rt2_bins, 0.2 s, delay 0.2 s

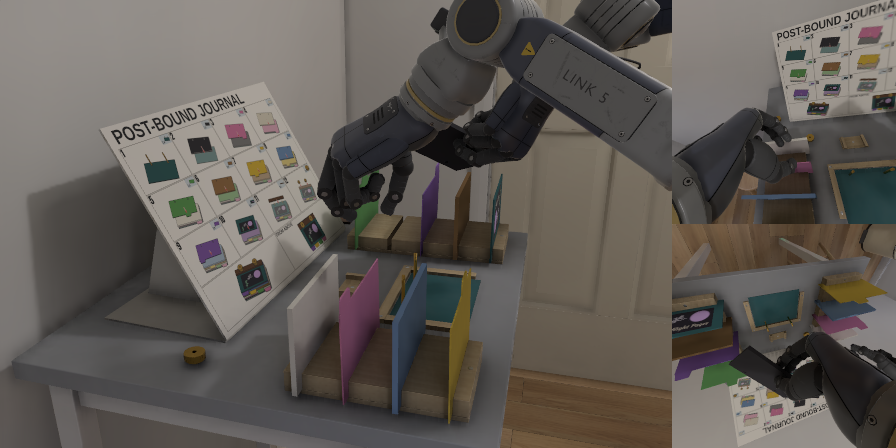R 549 -48 219, 81 -49 -31, 4 58 -81, 1, tips 15 37 124, 24 54 125, 6 54 125, -10 43 56, -22 41 51. L 629 165 190, 9 -33 -94, -95 -30 1, 26, tips 15 -26 124, 23 -67 126, 6 -67 125, -10 -40 66, -21 -39 60. Base. Camera 445 814 414, 30 -89 -34, -95 -31 -3

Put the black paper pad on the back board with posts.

0 119 138 111 102 131 158 255 128 128 128 128 128 128 128 128 128 128 128 128 128 128 128 128 128 128 128 128 128 186 128 128 128 128 128 128 128 128 128 128 128 128 128 128 128 128 128 128
